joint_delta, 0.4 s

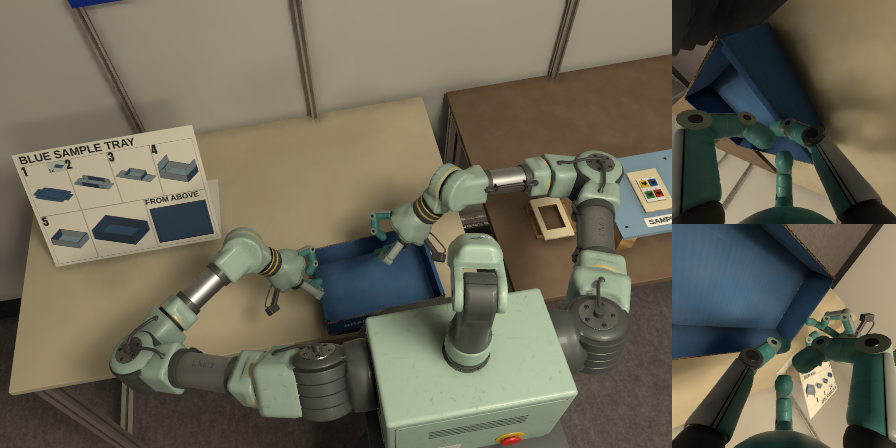R joints 79 28 -83 121 100 -66 17, 388 69 147, -3 64 -77, -4 77 64, 9, tips 0 0 147, 16 9 108, -17 9 108. L joints 46 67 -55 124 116 -80 -16, 376 217 73, 3 -54 -84, -4 84 -54, 16, tips 0 -10 140, 16 -9 108, -17 -9 108. Torso joints 394. Base. Camera -305 171 1335, 55 -1 -84, -15 -99 -8

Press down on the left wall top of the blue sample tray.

R509511500507513495498501t500500500i500500500m500500500 L496496496499491500502485t500513509i500500500m500500501 B500500500
